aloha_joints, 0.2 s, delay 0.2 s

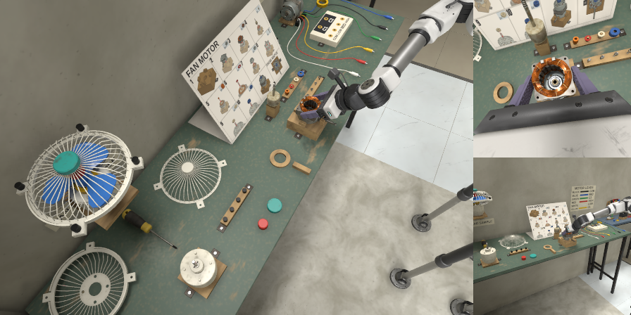R joints 44 96 -105 123 -142 71 95, 784 106 95, 72 0 -69, -1 -100 -1, 73. Torso joints 640. Base. Camera 595 762 913, 31 -39 -87, -84 -53 -6
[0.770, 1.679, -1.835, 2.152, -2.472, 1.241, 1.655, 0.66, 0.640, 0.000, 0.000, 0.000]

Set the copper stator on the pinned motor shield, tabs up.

[0.770, 1.679, -1.834, 2.152, -2.472, 1.242, 1.655, 0.80, 0.640, 0.000, 0.000, 0.000]
